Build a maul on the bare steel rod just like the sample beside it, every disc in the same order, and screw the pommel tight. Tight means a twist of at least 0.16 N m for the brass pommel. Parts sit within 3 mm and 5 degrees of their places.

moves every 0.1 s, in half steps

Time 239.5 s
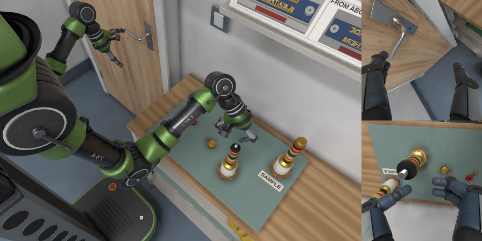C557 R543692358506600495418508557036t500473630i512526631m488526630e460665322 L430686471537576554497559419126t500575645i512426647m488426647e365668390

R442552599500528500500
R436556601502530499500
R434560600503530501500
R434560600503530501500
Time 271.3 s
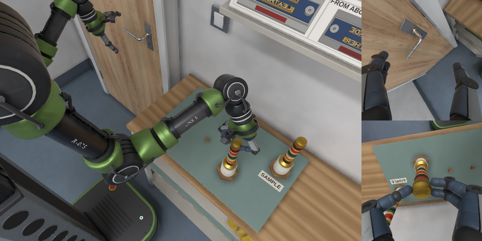C557 R543686348499600500423499564032t500475628i512524629m488524629e458646317 L430666471537576554497559419126t500575645i512426647m488426647e365648390

R499498498501354497500
R499498498501358497500
R499498498501384497500t500501500
R500496500502418495500t500498502i500497501m500497501
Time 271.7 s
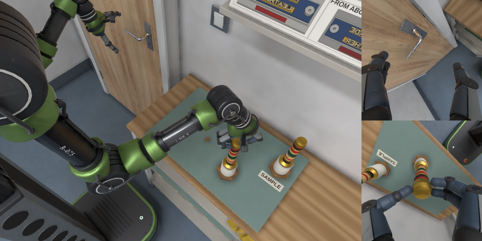C557 R543686348499600499400499494032t500475628i512524629m488524629e450648311 L430666471537576554497559419126t500575645i512426647m488426647e365648390

R500498500503462497500t500504499i500497500m500497500
R497498499501500497500t500511496i500493498m500493498
R497500499500554500500t500514493i500491496m500492496
R496500499500598500500m500491496
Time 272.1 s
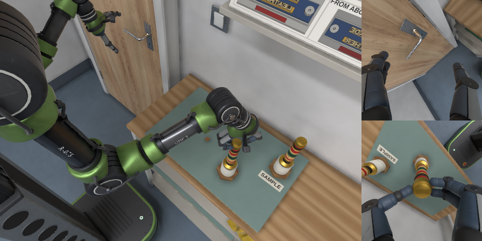C557 R543686348499600500400499499028t500477627i512522629m488522629e449648311 L430666471537576554497559419126t500575645i512426647m488426647e365648390

R498498501500630500500t500513494i500489496m500489496
R500498500499642498500t500514493i500488495m500488495
R500498500499648498500t500515493m500487495
R500498500497644499500
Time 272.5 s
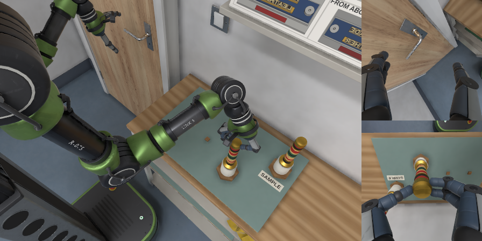C557 R543686348499600501422499562027t500477627i512522630m488522630e456647316 L430666471537576554497559419126t500575645i512426647m488426647e365648390

R499498498497618499500i500487495
R499498496496584499500t500511495i500490496m500490496
R499498496498540501500t500504499i500496499m500496499
R499498498498500501500t500499500i500501500m500501500
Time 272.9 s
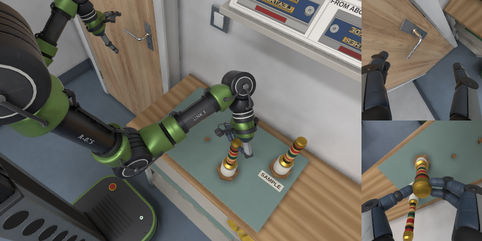C557 R543686348500600501466500594028t500477628i512522630m488522630e463645321 L430666471537576554497559419126t500575645i512426647m488426647e365648390

R497500499500448500500t500498499i500502500m500502500
R496500499500402500500
R496500499500370500500
R497498499499358498500i500501500m500501500
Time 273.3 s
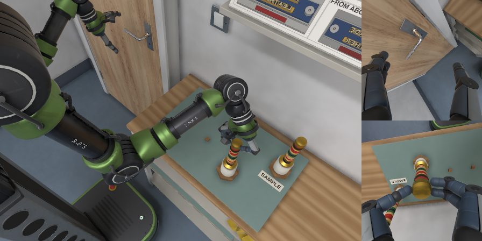C557 R543686348498600500423499564032t500474627i512523630m488524630e458646317 L430666471537576554497559419126t500575645i512426647m488426647e365648390

R499496498499354498500
R499496498501358497500
R501496497501384496500t500501500
R502498499502418495500t500498503i500497501m500497501
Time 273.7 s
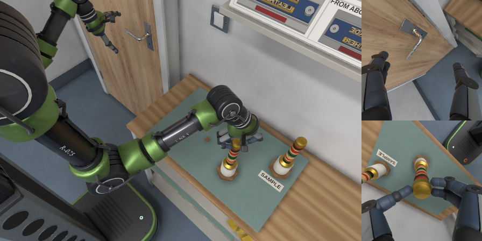C557 R543686348499600499400499494033t500474627i512524630m488524630e450648311 L430666471537576554497559419126t500575645i512426647m488426647e365648390

R500498500501462497500t500502501i500498500m500498500
R497498499502500499500t500508497i500494498m500494498
R496500499500554500500t500516492i500489495m500489495
R496500499500598500500t500516491i500488494m500488494
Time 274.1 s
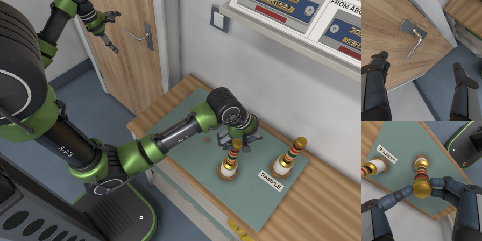C557 R543686348499600500400499499027t500477628i512522630m488521630e449648311 L430666471537576554497559419126t500575645i512426647m488426647e365648390

R497498499500630500500t500515492i500487495m500487495
R499498498499642498500
R502498499499648498500
R502498499497644499500t500514493
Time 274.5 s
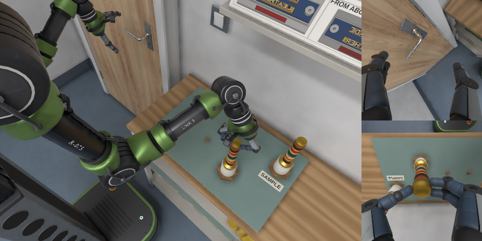C557 R543686348499600501429498570027t500477627i512521630m488521630e456647316 L430666471537576554497559419126t500575645i512426647m488426647e365648390

R501498497497618499500
R499496498496584499500t500511495i500490496m500491496
R497498497496540499500t500504499i500497499m500497499
R497498499497500499500t500499500i500501500m500501500
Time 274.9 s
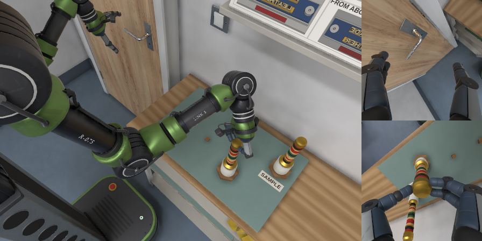C557 R543686348500600500467500594028t500476628i512521630m488521630e464644321 L430666471537576554497559419126t500575645i512426647m488426647e365648390

R496498499500446500500t500498499i500502500m500502500
R496498499500402500500i500502500m500502500
R496498499500370500500
R499498498499358498500i500501500
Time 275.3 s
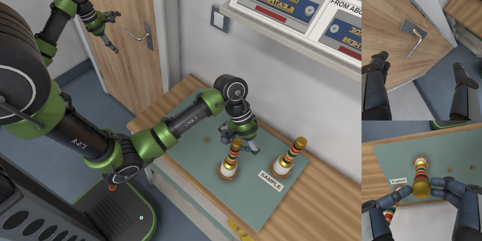C557 R543686348499600500430499572032t500474627i512523630m488523630e458646317 L430666471537576554497559419126t500575645i512426647m488426647e365648390

R499498498501354497500
R499498498501358497500
R499498498501384496500
R501496497502418495500t500501500
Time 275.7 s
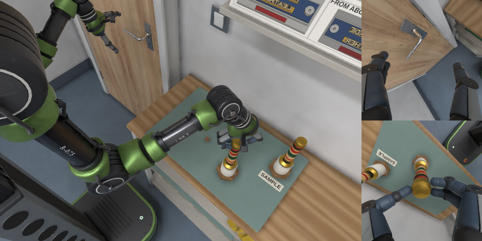C557 R543686348499600499400499500033t500474627i512524630m488523630e450648311 L430666471537576554497559419126t500575645i512426647m488426647e365648390

R499498498501454497500
hold
hold
hold
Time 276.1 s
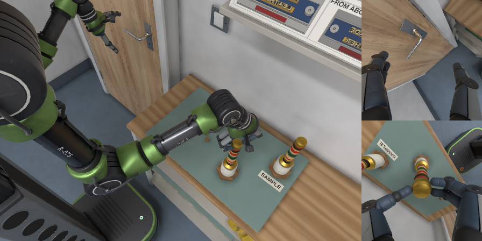C557 R543686348500600500402500480032t500474627i512524630m488523630e448648310 L430666471537576554497559419126t500575645i512426647m488426647e365648390

R497498499
hold
R497498499502504499500t500500501i500499500m500499500
R497498499502512499500t500505499i500495499m500495499
R497500499500540500500t500511495i500491496m500491496
R496500499498580501500t500515492i500488495m500488495
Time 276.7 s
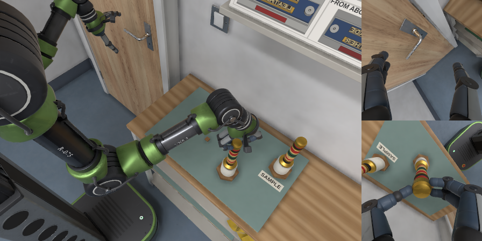C557 R543686348499600500400499492028t500476627i512521629m488521629e448648310 L430666471537576554497559419126t500575645i512426647m488426647e365648390

R498500501498616501500
R498498501499638498500t500515493i500488495m500488495
R500498500499644498500
R502498499497648499500
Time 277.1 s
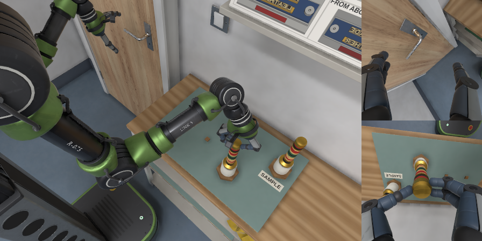C557 R542686348499600501422498562027t500477627i512521629m488521629e455647315 L430666471537576554497559419126t500575645i512426647m488426647e365648390

R502498499497630499500m500487495
R499498498496602499500
R499498498497560499500t500507497i500494498m500493498
R499498498497522499500t500500499i500499500m500499500
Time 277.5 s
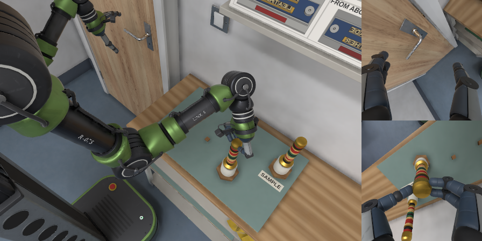C557 R543686348500600501466499594028t500477627i512521630m488521630e463645320 L430666471537576554497559419126t500575645i512426647m488426647e365648390

R497498499498474501500t500499500i500501500m500501500
R496498499500424500500t500499500i500502500m500502500
R497498499500384500500
R497498499499362498500
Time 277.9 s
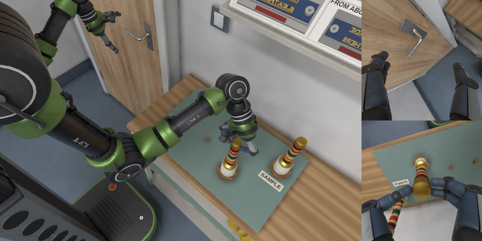C557 R543686348499600501431499572031t500475628i512523630m488523630e459646318 L430666471537576554497559419126t500575645i512426647m488426647e365648390

R497498499499354498500t500500499
R497498499501352497500
R499498498501370497500
R502498499502400495500
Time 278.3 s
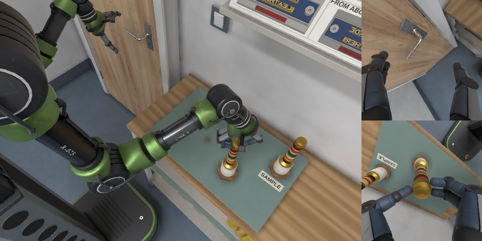C557 R543686348499600499400499501032t500474627i512523630m488523630e450648312 L430666471537576554497559419126t500575645i512426647m488426647e365648390

R502498499503442497500t500500501i500499500m500499500
R500498500501480497500t500507498i500494498m500494498
R497498499500526500500t500513495i500489496m500489496
R495498498500576500500t500515493i500489495m500488495
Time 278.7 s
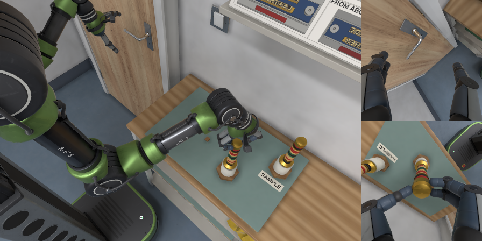C557 R543686348500600500401500488028t500476627i512521629m488521629e449648311 L430666471537576554497559419126t500575645i512426647m488426647e365648390

R497498499500616500500t500515493i500488495m500488495
R498498501499638498500
R500498500499646498500i500487495
R500498500497648499500m500487495
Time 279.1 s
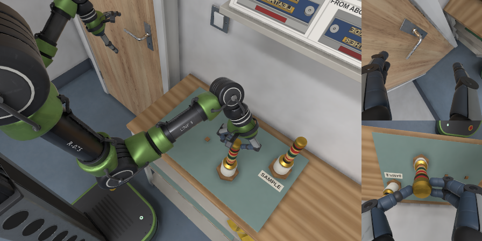C557 R542686348499600501422499562027t500477627i512521630m488521630e455647315 L430666471537576554497559419126t500575645i512426647m488426647e365648390

R501498497497632499500
R501498497497602499500
R499498498497560499500t500507497i500493498m500493498
R497498497498522501500t500500499i500499500m500499500
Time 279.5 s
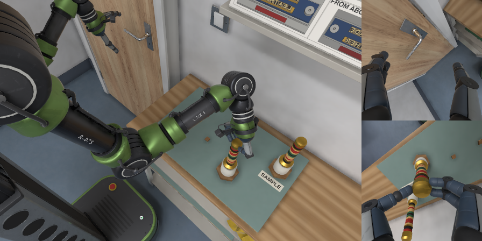C557 R543686348500600501466499594028t500476627i512521630m488521630e463645320 L430666471537576554497559419126t500575645i512426647m488426647e365648390

R497500499498474501500t500499500i500502500m500502500
R497500499498424501500t500499500
R497500499500382500500
R496498499499362498500
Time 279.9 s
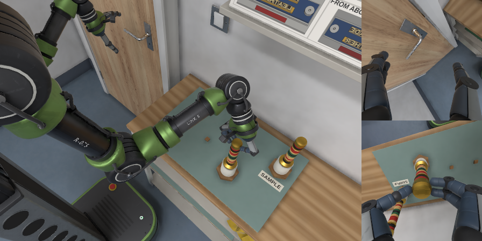C557 R543686348499600500430499572032t500474628i512523630m488523630e459646318 L430666471537576554497559419126t500575645i512426647m488426647e365648390

R497498499501356497500t500500499
R497498499501354497500
R499496498501370497500
R502496499501400496500
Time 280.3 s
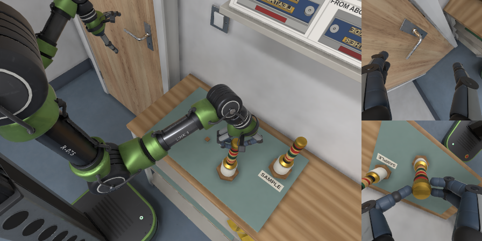C557 R542686348498600499400498509032t500474627i512523630m488523630e450648312 L430666471537576554497559419126t500575645i512426647m488426647e365648390

R502496499502440495500t500500502i500498500m500498500
R500498500501478497500t500507499i500494498m500493498
R497498499502526499500t500513494i500489495m500489495
R495500498500576500500t500515492i500488495m500488495
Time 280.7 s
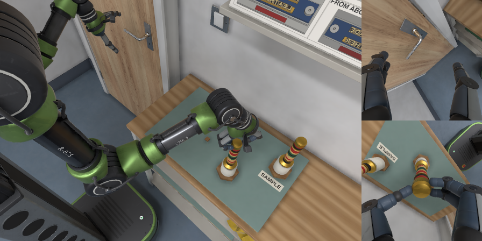C557 R543686348500600500401500487028t500476627i512521629m488521630e449648311 L430666471537576554497559419126t500575645i512426647m488426647e365648390

R497498499500616500500t500515492i500487495m500488495
R498498501500638500500
R500498500499646498500t500514493
R502498499497648499500
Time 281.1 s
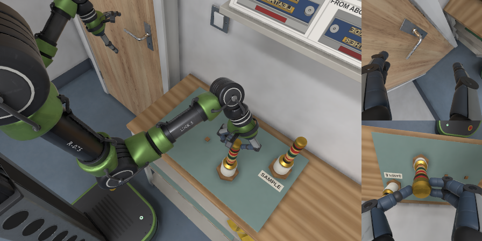C557 R542686348499600501416498554027t500477627i512520630m488520630e455647315 L430666471537576554497559419126t500575645i512426647m488426647e365648390

R501498497497632499500m500488495
R499498498496602499500
R499498498497560499500t500507497i500493498m500493498
R497498497497522499500t500500499i500499500m500499500
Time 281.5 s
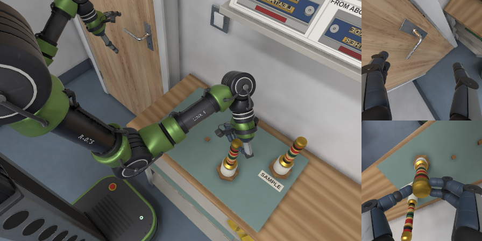C557 R543686348500600501466499594027t500476627i512520630m488520630e463645320 L430666471537576554497559419126t500575645i512426647m488426647e365648390

R497498497498474501500t500499500i500501500m500501500
R497498499498424501500t500498500i500502500m500502500
R497500499500384500500
R497498499499362498500
